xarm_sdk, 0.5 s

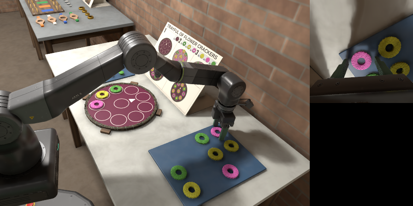R 804 1 25, 0 0 -100, -17 -99 0, 72. Base. Camera 331 -606 739, 23 74 -63, 96 -26 4
arm.set_servo_cartesian([803.6, 1.3, 24.6, 179.8, 0.1, -9.7])
arm.set_gripper_position(557)
base.move(0.0, 0.0, 0.0)

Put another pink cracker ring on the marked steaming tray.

arm.set_servo_cartesian([802.6, 2.4, 32.8, 179.9, 0.0, -9.7])
arm.set_gripper_position(424)
base.move(0.0, 0.1, 0.0)
